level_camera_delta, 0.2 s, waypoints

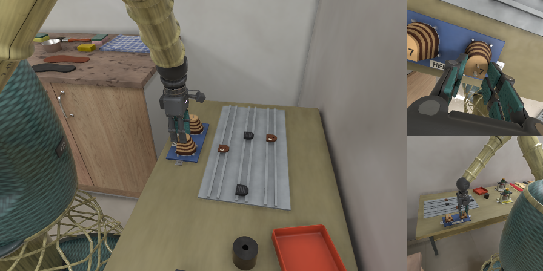R -95 520 692, 1 100 -1, -20 -1 -98, 37. Base. Camera 591, -2 61 79, 100 4 0

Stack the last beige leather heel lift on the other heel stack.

R500502500500500500495 B500500500
